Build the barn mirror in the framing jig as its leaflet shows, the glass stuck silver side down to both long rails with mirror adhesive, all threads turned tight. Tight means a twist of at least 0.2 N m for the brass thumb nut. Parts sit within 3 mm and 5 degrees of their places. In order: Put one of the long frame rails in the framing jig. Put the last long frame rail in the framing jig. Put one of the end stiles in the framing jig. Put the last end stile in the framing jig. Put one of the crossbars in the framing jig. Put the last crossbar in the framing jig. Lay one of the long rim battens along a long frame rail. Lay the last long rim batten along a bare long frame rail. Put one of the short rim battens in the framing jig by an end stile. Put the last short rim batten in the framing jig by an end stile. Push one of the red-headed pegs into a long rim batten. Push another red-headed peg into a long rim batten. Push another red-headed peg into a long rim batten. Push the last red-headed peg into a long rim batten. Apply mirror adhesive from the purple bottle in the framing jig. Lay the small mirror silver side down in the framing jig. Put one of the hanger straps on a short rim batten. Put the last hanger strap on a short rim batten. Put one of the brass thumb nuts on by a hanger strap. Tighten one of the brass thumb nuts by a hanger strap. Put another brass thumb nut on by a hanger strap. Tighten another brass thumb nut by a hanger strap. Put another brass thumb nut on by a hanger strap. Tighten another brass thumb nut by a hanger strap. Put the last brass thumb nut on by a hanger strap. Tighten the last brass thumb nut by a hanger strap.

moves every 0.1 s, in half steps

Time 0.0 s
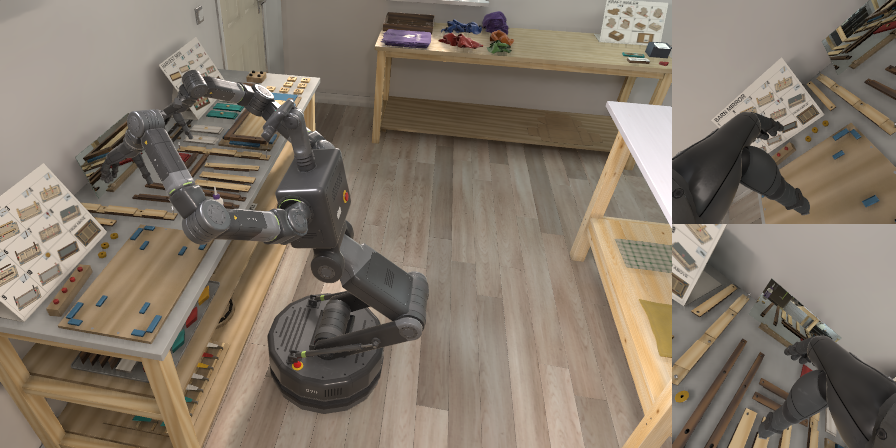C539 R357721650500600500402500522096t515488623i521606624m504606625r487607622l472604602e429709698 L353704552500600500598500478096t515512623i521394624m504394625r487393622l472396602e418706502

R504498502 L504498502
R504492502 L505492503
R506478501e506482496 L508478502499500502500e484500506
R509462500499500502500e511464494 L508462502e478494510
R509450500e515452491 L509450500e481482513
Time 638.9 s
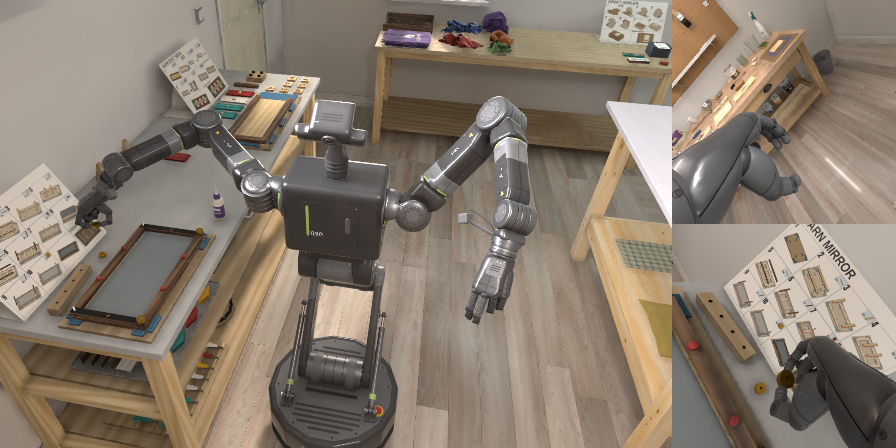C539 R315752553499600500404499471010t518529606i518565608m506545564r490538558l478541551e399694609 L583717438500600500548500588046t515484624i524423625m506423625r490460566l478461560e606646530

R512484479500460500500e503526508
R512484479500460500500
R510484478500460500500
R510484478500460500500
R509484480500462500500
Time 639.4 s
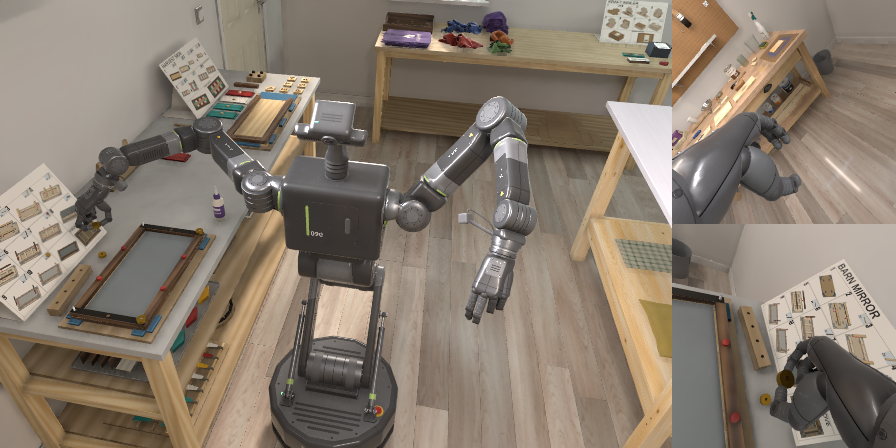C539 R318748547499600500423499436010t518529606i518565608m506545564r490538558l478541551e398700609 L583717438500600500548500588046t515484624i524423625m506423625r490460566l478461560e606647530

R511484481500462500500
R512484479500462500500
R512484479500460500500
R509484480500460500500
R509484480501462498500
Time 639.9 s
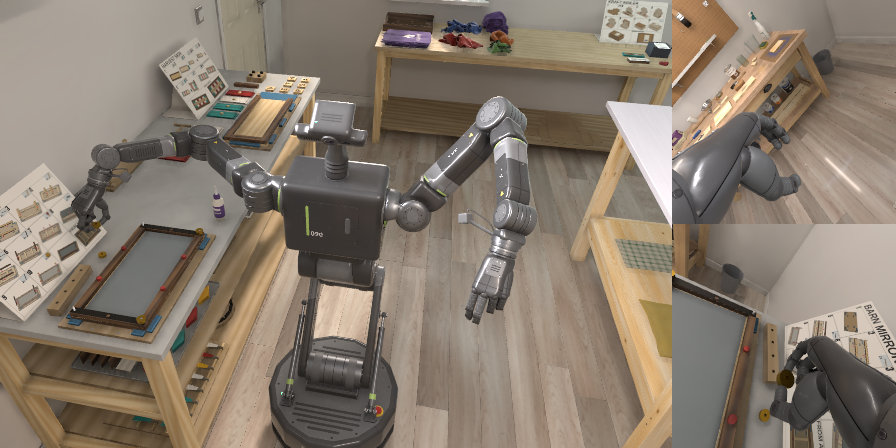C539 R320745543499600499447499415010t518529606i518565608m506545564r490538558l478541551e394706607 L583717438500600500548500588046t515484624i524423625m506423625r490460566l478461560e606647530

R512484479501462498500
R512484479500462500500
R512486479500462500500
R512484479500462500500
R510484478500462500500
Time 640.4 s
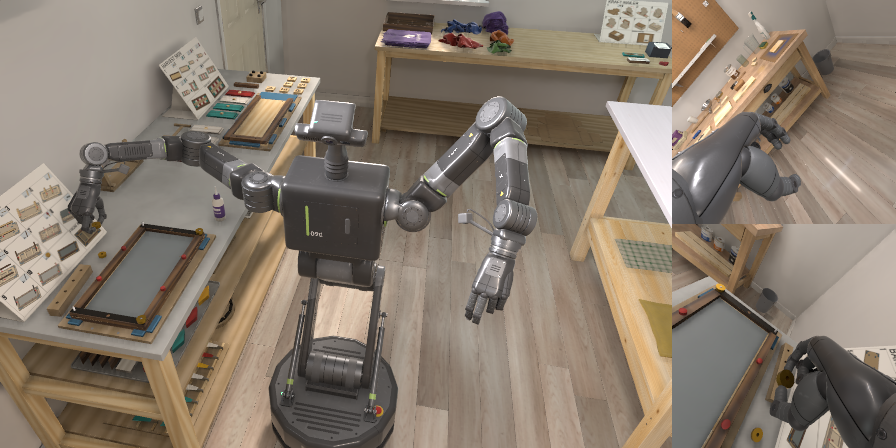C539 R323741538500600499484499401010t518529606i518565608m506545564r490538558l478541551e388708602 L583717438500600500548500588046t515484624i524423625m506423625r490460566l478461560e606647530

R509484480500462500500
R509484480500462500500
R509484480502462501500
R510488483502470501500
R508490486500478500500
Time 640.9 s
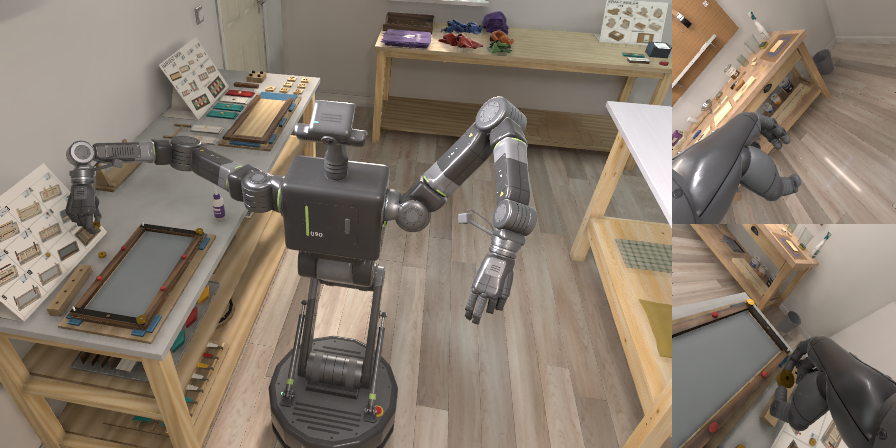C539 R325738533499600499515499401010t518529606i518565608m506545564r490538558l478541551e382709594 L583717438500600500548500588046t515484624i524423625m506423625r490460566l478461560e606647530

hold
R502496496501496498500
hold
R502498496
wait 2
R502498496
hold
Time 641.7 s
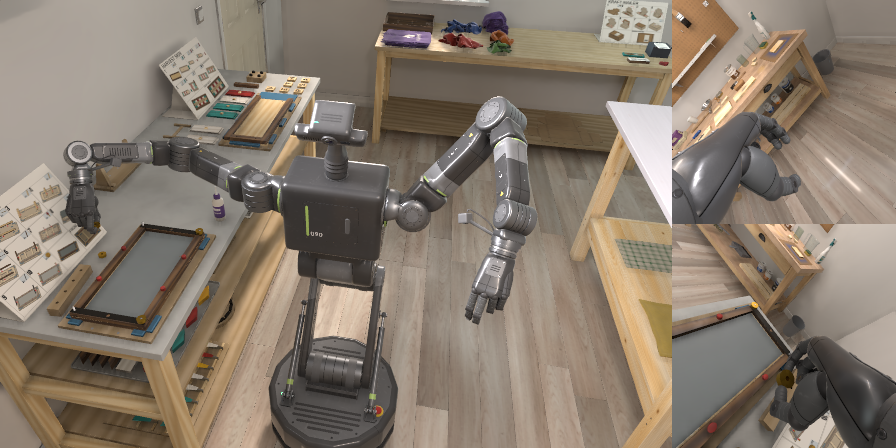C539 R325737533500600499519499402010t518529606i518565608m506545564r490538558l478541551e381708592 L583717438500600500548500588046t515484624i524423625m506423625r490460566l478461560e606647531

hold
B500500496
B500500484
B499500466
B499499450
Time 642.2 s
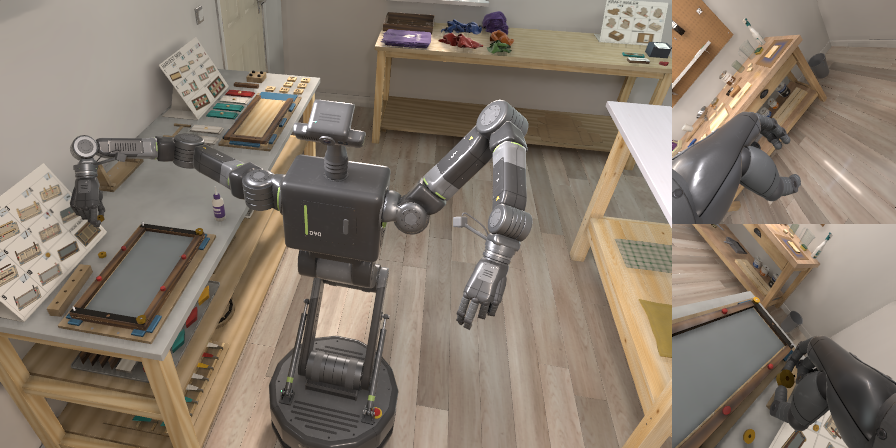C539 R325738545500600500512499401010t518529606i518565608m506545564r490538558l478541551e383708598 L576717433500600500554500584046t515484624i524423625m506423625r490460566l478461560e606647526

R503498499499500502500 B499499440
B498499433
B498499432
B499499437
B499500448
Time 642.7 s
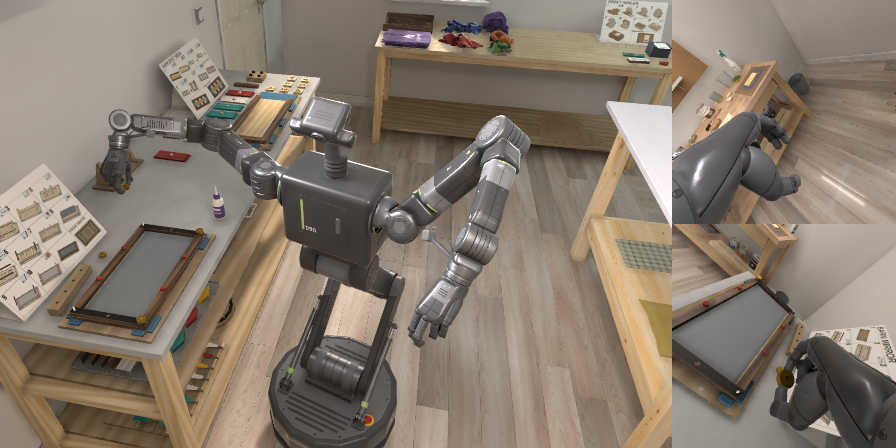C539 R331738587499600499489499401010t518529606i518565608m506545564r490538558l478541551e400709626 L549717420500600500572500569046t515484624i524423625m506423625r490460566l478461560e599647503

B499500463
B499500480
hold
hold
hold
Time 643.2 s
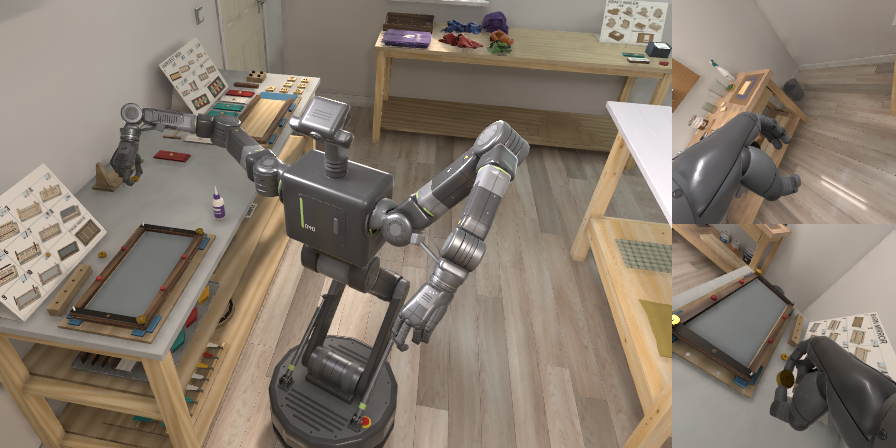C539 R334738596499600499483499401010t518529606i518565608m506545564r490538558l478541551e407709633 L543717418500600500576500565046t515484624i524423625m506423625r490460566l478461560e597647497

hold
hold
R502498492500492500500
R503498488500484500500
R501498483500474500500
R502498481500468500500
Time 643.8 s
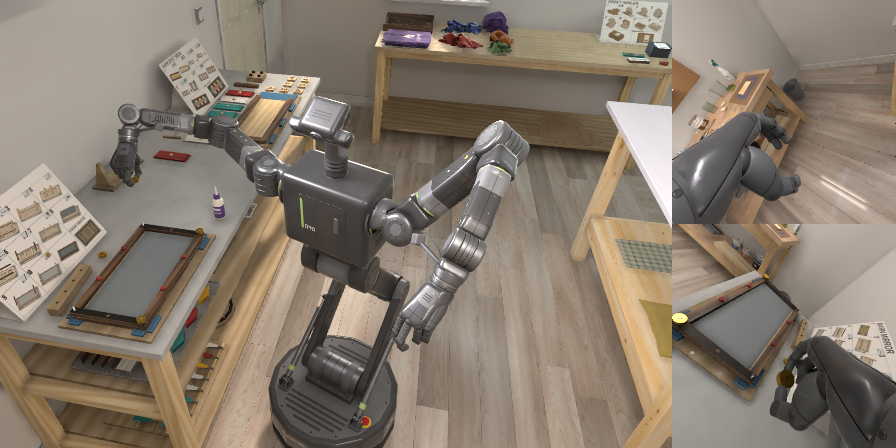C539 R334738594500600499494499400010t518529606i518565608m506545564r490538558l478541551e404709631 L543717418500600500576500565046t515484624i524423625m506423625r490460566l478461560e597647497

R502500477500464500500
R504506478502464501500
R504514478502462501500
R504522478501462498500
R504534478501464498500
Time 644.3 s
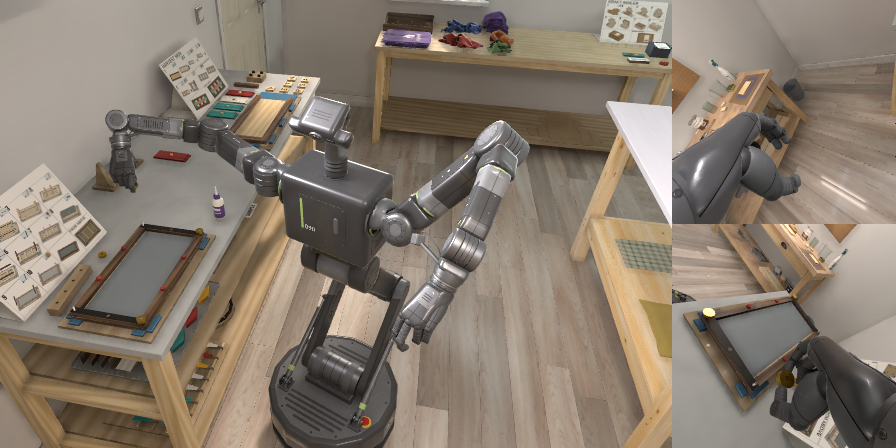C539 R335741589500600499528499404010t518529606i518565608m506545564r490538558l478541551e397709625 L543717418500600500576500565046t515484624i524423625m506423625r490460566l478461560e597647497

R504542478500464500500
R504550478500464500500
R504558478500464500500
R502570481500470500500
R502578486502476501500
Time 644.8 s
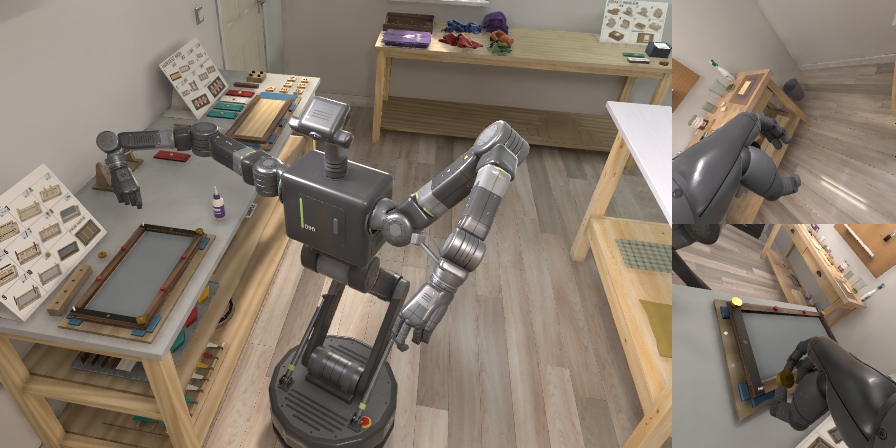C539 R335756584500600499556499417010t518529606i518565608m506545564r490538558l478541551e392710620 L543717418500600500576500565046t515484624i524423625m506423625r490460566l478461560e597647497

R502566490502486501500
R503544495
R501520498
R501506498500500500500
hold
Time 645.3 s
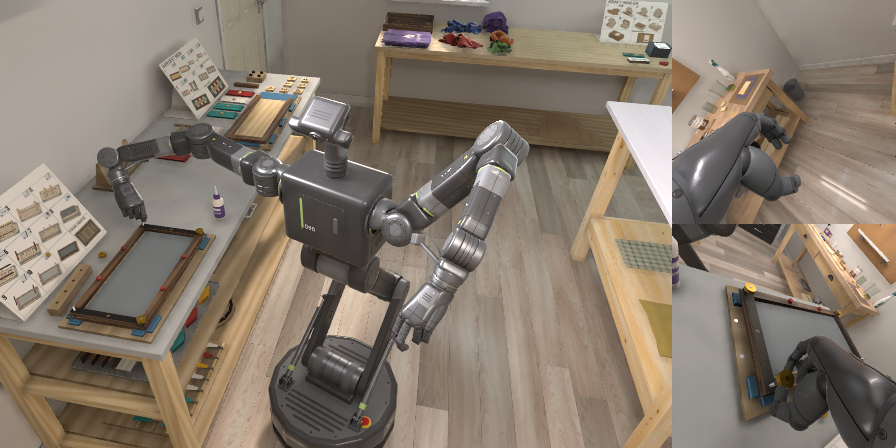C539 R336767583500600499561499421010t518529606i518565608m506545564r490538558l478541551e390710618 L543717418500600500576500565046t515484624i524423625m506423625r490460566l478461560e597647497

hold
hold
R501502498
R501506498
R501508498497500501500
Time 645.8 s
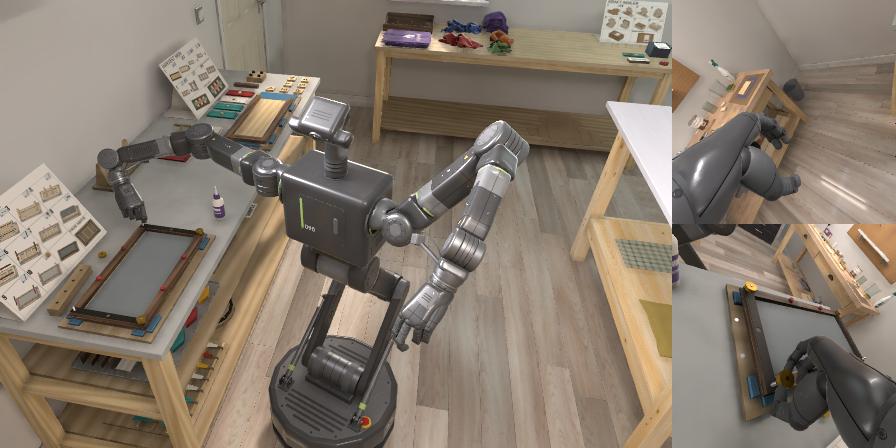C539 R336768583500600499561499421010t518529606i518565608m506545564r490538558l478541551e390710618 L543717418500600500576500565046t515484624i524423625m506423625r490460566l478461560e597647497

R499508497
R501508498
R501508498
R501508498
R499508497
